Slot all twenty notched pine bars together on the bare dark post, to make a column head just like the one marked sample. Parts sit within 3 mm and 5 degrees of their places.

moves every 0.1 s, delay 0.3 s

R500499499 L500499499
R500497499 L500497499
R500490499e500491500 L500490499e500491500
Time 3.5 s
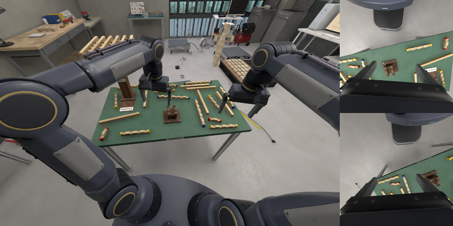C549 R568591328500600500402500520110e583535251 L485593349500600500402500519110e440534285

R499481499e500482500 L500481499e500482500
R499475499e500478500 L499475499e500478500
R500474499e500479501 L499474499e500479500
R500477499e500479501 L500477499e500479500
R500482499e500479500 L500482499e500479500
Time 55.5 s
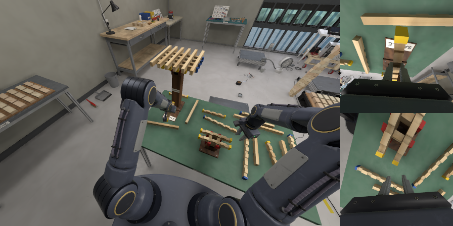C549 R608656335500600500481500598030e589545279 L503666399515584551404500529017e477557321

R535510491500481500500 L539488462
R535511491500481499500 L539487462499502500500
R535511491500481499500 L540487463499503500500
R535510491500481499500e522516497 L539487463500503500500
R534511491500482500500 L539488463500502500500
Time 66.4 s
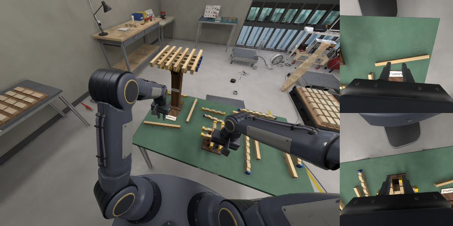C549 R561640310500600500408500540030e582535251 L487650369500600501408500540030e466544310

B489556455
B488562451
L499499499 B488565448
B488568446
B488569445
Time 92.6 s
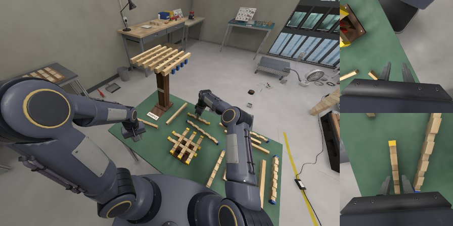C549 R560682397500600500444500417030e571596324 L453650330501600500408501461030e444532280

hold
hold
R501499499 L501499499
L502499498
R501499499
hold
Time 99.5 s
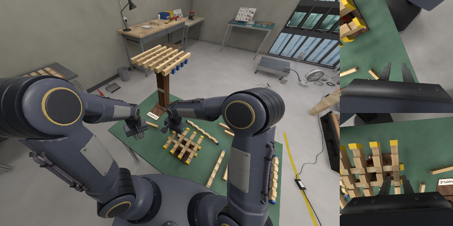C549 R508653340499600500417500555030e545546293 L458649333500600500410500455030e449532282

R553500509500484500500 L550494515501493499500
R554502509500484500500 L550494515500493499500
R554505509500483499500 L550495516500492499500
R554507509500483499500 L551496516500492499500
R552508509501484500500 L550498515500492500500
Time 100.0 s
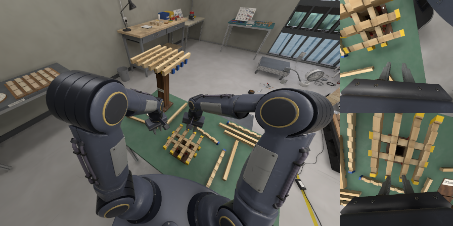C549 R535649345499600500404499529030e563544289 L485647342500600500417500444030e467533287

R554509510501483500500 L551501515500493500500
R553510509500483499500 L550504515501494499500
R551511509500484499500 L548506516501495499500e536522511
R551512509500484499500 L548511516
R552512509500483500500e528518504 L548515515
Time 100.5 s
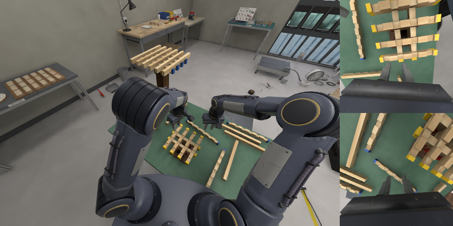C549 R564654351499600500400499498030e578547289 L513646351499600500426499432030e486541292

R553513509500483500500 L545521515
R552513509501483500500 L542525514
R550513510501483499500 L539530513
R550513509501484499500 L536534512
R552514509500483499500 L535537511
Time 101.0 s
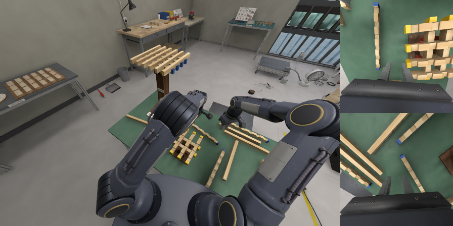C549 R593661356499600499406499467030e592556291 L538655359500600500429500430030e504555298

R552514509500483500500 L532538511
R550513510501484500500 L524534509
R550513509501484499500 L516528506
R551514509501483499500 L508521503
R549516509500484499500 L502514501
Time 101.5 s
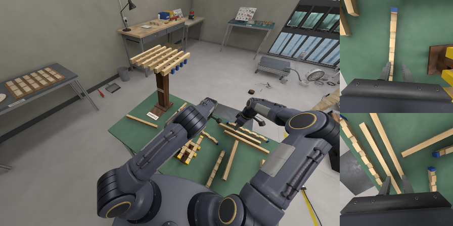C549 R621669361499600499420499440030e604569294 L558674365499600500429500430030e516577307

R540518507500486499500 L499507500
R527519504501489500500
R514516502501494500500
R504512501
R499506500 L498499499
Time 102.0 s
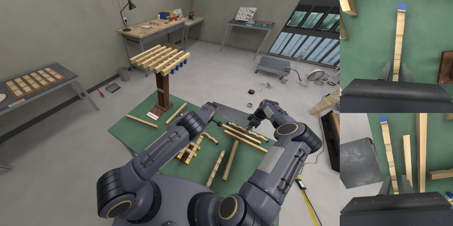C549 R646679366499600500442499419030e612594300 L561683366500600500429500430030e519587310

R499502499500500499500
hold
hold
hold
hold
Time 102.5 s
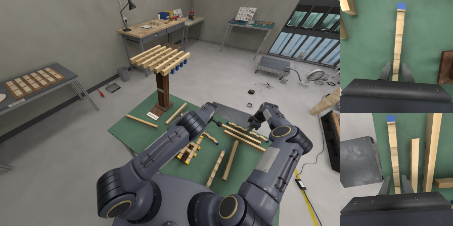C549 R648683366500600500443500418030e613597301 L561683366500600500429500430030e519587310

R498498500 L498499499
R497498500 L497499500
R497498499
hold
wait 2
R499506499 L499506499500499500500
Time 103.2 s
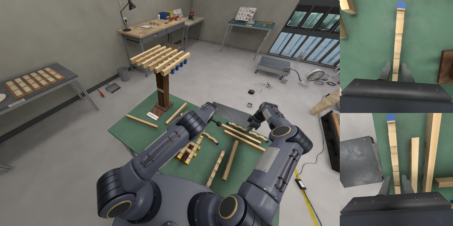C549 R647683366500600500443500418030e612597301 L560683367500600500429500430030e519587311

R499513499 L499512500
R499515499 L498515500
R499512499 L499512500
R499507499 L499507499
L499502499
hold
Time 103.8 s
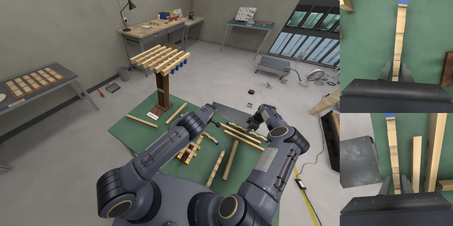C549 R647687366500600500443500418030e612600301 L560687367500600500429500429030e519590311

R498499498500500500470 L499499499500500500470
hold
hold
hold
hold
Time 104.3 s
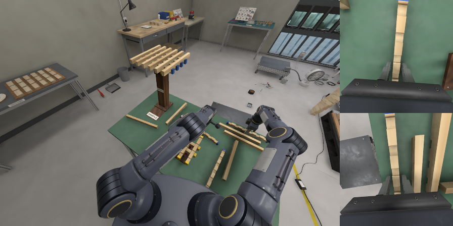C549 R647689366500600500443500418030e613601302 L560689367500600500429500429030e520591312

hold
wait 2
L499486499
L498472498
L492459493500499500500
L485452487500497500500
